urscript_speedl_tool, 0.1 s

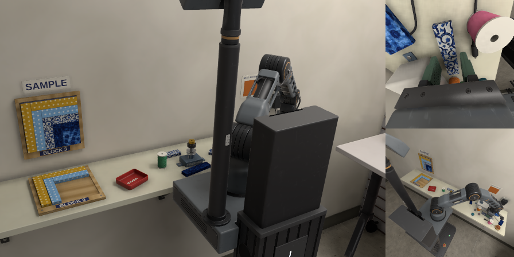R 448 775 1628, 0 100 0, 35 0 -94, 41. Base. Camera 1697, 2 42 91, 100 -4 0

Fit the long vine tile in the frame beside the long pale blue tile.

speedl(in_tool([0.000, 0.000, 0.040, 0.00, 0.00, 0.00]), a=5)
rq_move(143)
set_base([0.000, 0.000, 0.00])
